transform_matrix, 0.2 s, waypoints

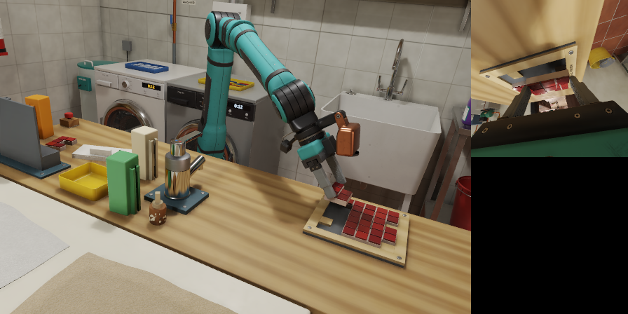R 601 480 64, 18 59 -79, -96 29 -1, 77. Camera 1385 408 441, -89 -20 -40, -25 96 8
matrix: -0.223 -0.958 0.180 0.601 -0.758 0.286 0.586 0.480 -0.613 -0.005 -0.790 0.064; gripper: 0.077

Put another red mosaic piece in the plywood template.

matrix: -0.180 -0.974 0.136 0.602 -0.767 0.226 0.600 0.485 -0.615 0.003 -0.788 0.054; gripper: 0.067
